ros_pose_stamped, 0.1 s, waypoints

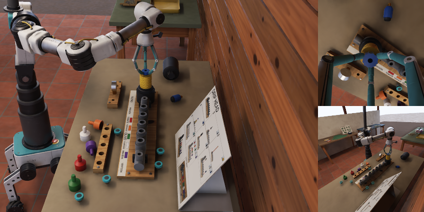R 565 -373 180, 0 0 -100, -26 -97 0, 31, tips 0 -24 199, 19 10 198, -18 10 198. Base. Camera 132 -1836 1024, 27 78 -56, 95 -31 2
pose: {position: {x: 0.5649, y: -0.3727, z: 0.1804}, orientation: {x: 0.991, y: -0.131, z: 0.002, w: 0.000}}
gripper: {position: 0.0311}
thumb: {thumb_x: 0.0000, thumb_y: -0.0241, thumb_z: 0.1986}
index: {index_x: 0.0187, index_y: 0.0100, index_z: 0.1983}
middle: {middle_x: -0.0176, middle_y: 0.0104, middle_z: 0.1982}
base: {forward: 0.0000, left: 0.0000, turn_left: 0.000}

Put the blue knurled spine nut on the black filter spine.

pose: {position: {x: 0.5648, y: -0.3713, z: 0.1797}, orientation: {x: 0.948, y: -0.318, z: 0.002, w: 0.001}}
gripper: {position: 0.0161}
thumb: {thumb_x: 0.0000, thumb_y: 0.0003, thumb_z: 0.1907}
index: {index_x: -0.0058, index_y: -0.0102, index_z: 0.1864}
middle: {middle_x: 0.0058, middle_y: -0.0105, middle_z: 0.1867}
base: {forward: 0.0000, left: -0.0002, turn_left: 0.000}
